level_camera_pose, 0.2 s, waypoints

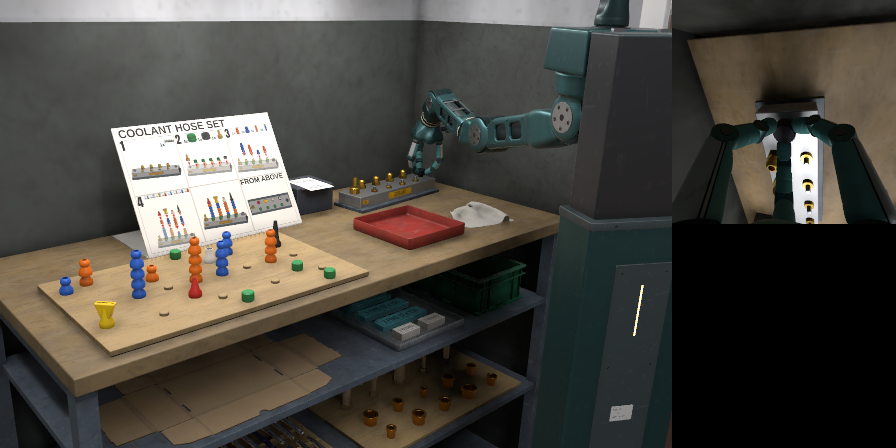R 266 482 2047, -9 99 13, 13 14 -98, 21, tips 0 -18 152, 16 9 151, -16 9 151. Base. Camera 548, 1 31 95, 100 -2 0
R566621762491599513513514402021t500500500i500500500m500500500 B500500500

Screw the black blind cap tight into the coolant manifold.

R566621762493599514491513401007t501526485i467482476m534485476 B501500500
